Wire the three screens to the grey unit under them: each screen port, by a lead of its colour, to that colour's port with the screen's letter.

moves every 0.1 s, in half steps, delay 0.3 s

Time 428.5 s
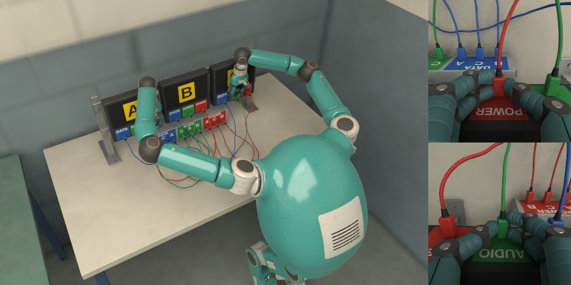C545 R520776605494599510417500445007t500491644i512515646m488514646e596735595 L426775555495599510410500457008t500512644i512487646m488487646e440733478

R518468473t500490500i500507500m500508500 L510472481t500509500i500493500m500492500e502484481
R540476443t500484501i500512500m500513500 L527476457t500514501i500488500m500487500e500482457
R559492420500502500500i500509500m500509500 L539488433t500512501i500490501
R576504416500504498500t500491501i500505500 L548500418498498500500i500494500m500493500
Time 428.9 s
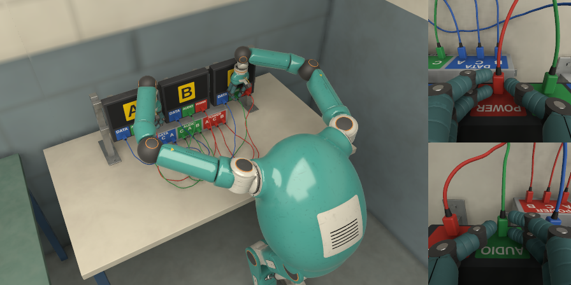C545 R521773604494599510416500446014t500487645i512519647m488518647e597733595 L426773554495599511410500457015t500515644i512483646m488484646e439733476

R590508423498506499500t500496500 L554506415498496499500
R606516444498506499500 L560512418t500502500i500499500
R616520468498506499500 L568516424498496499500t500501500
R618522484498506499500e616502493 L567522436498496499500
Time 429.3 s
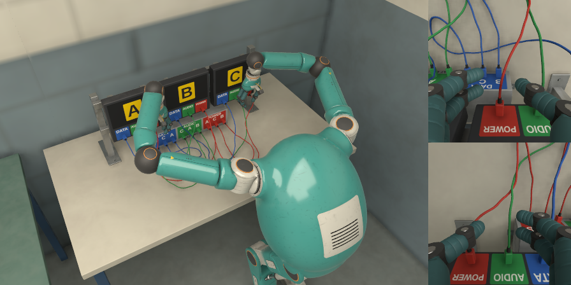C545 R535771587494599511415500447038t500473646i512528647m488528647e608730596 L436771539494599510410499456038t500528645i512473647m488472646e439730462

R611522492498504499500 L563526448
R587518495498504499500 L550522459500498498500
R559514498 L535518473
R531508499 L518510488
